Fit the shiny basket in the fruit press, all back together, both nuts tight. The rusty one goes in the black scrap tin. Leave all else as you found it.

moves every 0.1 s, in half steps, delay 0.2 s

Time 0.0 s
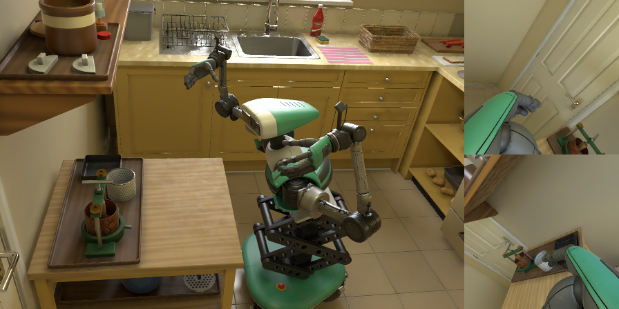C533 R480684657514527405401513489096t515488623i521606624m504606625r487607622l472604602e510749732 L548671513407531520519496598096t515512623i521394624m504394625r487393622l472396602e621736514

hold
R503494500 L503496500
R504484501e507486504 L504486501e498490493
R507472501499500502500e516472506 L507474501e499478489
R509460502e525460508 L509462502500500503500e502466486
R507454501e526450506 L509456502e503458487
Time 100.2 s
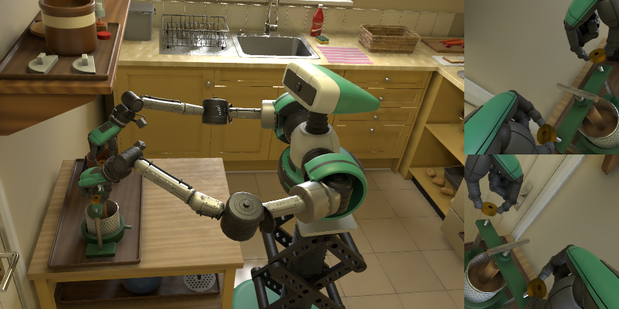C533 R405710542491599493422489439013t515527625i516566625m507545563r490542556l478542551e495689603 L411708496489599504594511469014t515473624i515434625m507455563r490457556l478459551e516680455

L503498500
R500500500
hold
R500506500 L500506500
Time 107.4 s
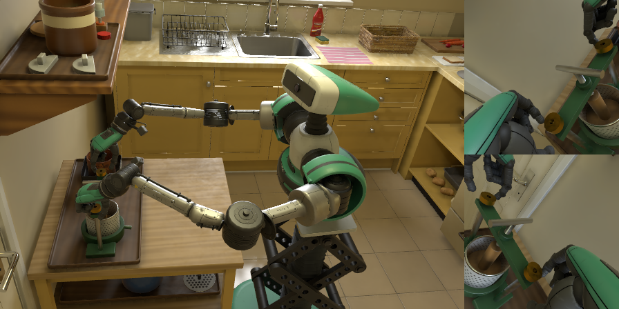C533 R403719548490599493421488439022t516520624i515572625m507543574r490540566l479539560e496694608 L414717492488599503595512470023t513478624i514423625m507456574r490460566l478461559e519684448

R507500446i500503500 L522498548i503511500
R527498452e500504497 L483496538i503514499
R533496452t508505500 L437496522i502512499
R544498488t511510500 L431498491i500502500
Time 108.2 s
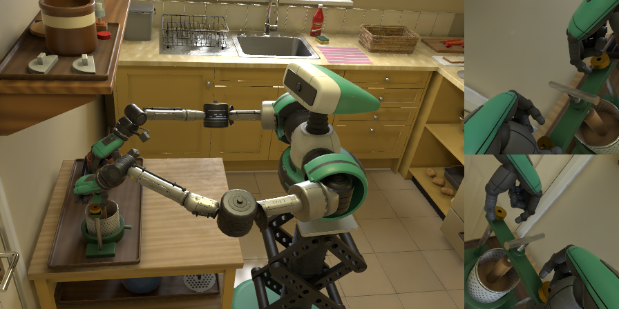C533 R410719541490599493422487439024t518522624i516578625m507543574r490540566l479539560e497696610 L407717497490599504594511469033t525490625i515428625m507456574r490460566l478461559e513683460

R472502555i498491500 L553506469t493487499e543504413
R485502548i499487499 L564502483t499497500
Ri500488499 L542496497
Ri500498500 L514494502t502502500
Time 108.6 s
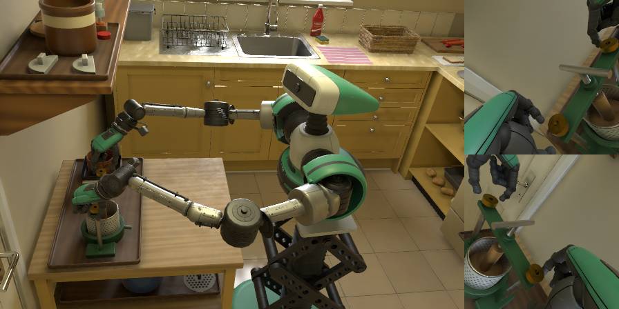C533 R406720550490599493422488439023t515520624i515574626m507543574r490540566l479539560e497696613 L412718489489599504594512469022t513478624i515426625m507456574r490460566l478461559e519684449

Ri500502500
Ri500503500
Ri500502500
R500498500 L502498501
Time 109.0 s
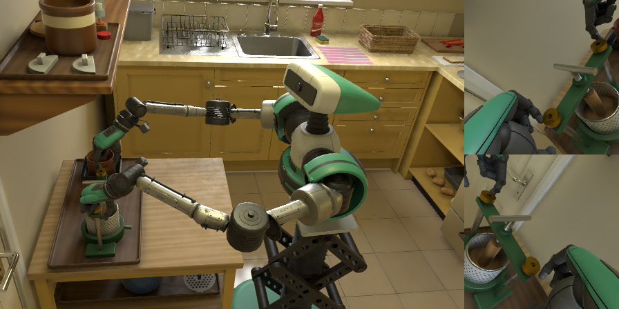C533 R406719551490599493421488439023t515520624i515572625m507543574r490540566l479539560e498696613 L414717489489599504594512469024t515480624i515426625m507456574r490460566l478461559e519684448

R483496480 L507498516
R455496451 L513498534
R456498431 L519500545
R489498438 L527500555
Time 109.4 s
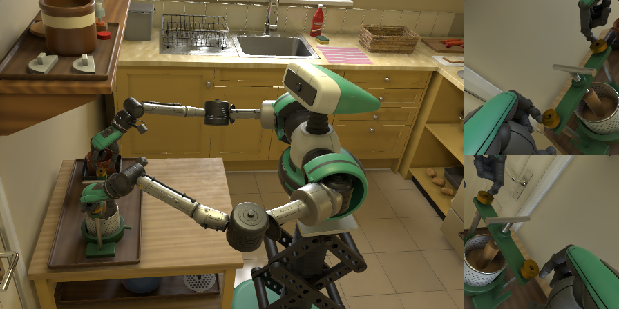C533 R402719546491599493421488439023t515520624i515573625m507543574r490540566l479539560e496693606 L415717491488599503595512470026t515480624i513422626m507456574r490460566l478461559e519684448

R519496453 L513498553i503511499
R529494451t507506500 L465496538i503515499
R537496463t511508500 L431496510i501507499
R551498504t512512500e509524573 L440502475i500500501
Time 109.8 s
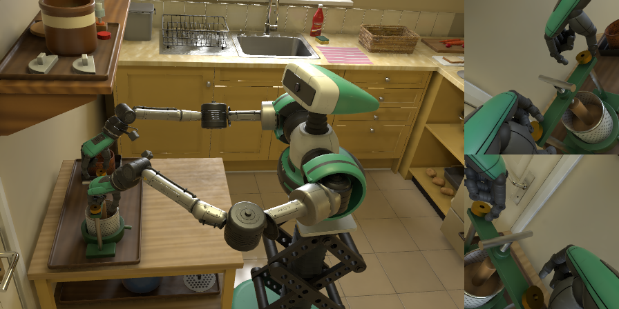C533 R402719538491599493421488439033t507511624i515573625m507543574r490540566l479539560e495691598 L415717501489599503594512469023t515480624i516427625m507456574r490460566l478461559e517684452

R545502549t507512499 L462504452i499497501
R518500562t500502500 L472500447t495498500
R488502551t497498500 L487504450t491492500
R473504548 L525504464t489486499
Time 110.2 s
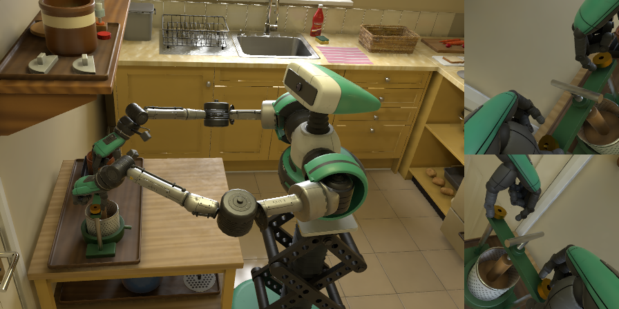C533 R410719541490599492422487439023t518523624i516579626m507543574r490540566l479539560e497695610 L406717495489599504595511469035t523492625i515427626m507456574r490460566l478461559e513683461

R471504546i498490499 L565504485t496492499e548504407
R465498510i499488499 L566498512t499499500
R453494463 L544496535
R467496437i501500500 L528498545t502502500
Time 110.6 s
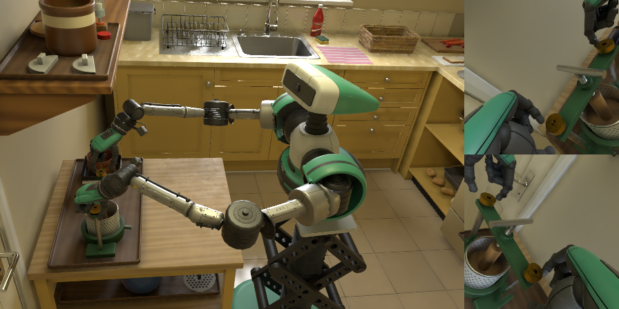C533 R404720548491599493421488439023t515520624i515573625m507543574r490540566l479539560e497694609 L414718491488599504594512469023t513478624i515425626m507456574r490460566l478461559e519684448

R500502442 L528500550i502509499
R525498453i500502500 L498498540i503514499
R531496448t507505501 L444496529i502514499
R540496474t511508501 L428496499i501504500
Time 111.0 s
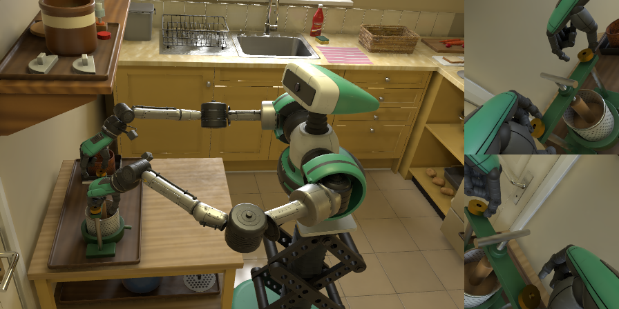C533 R401720539491599494421489439030t506513623i515573625m507543574r490540566l479539560e495690598 L417718500489599504594512469024t515480624i515425625m507456574r490460566l478461559e518684449

R553500521t512513500 L448502469i500498500
R539506559t504508500e512526594 L469502450
R509500557t499501500 L472502447t492496500
R481500547t497498500i500499500 L498504453t490490500
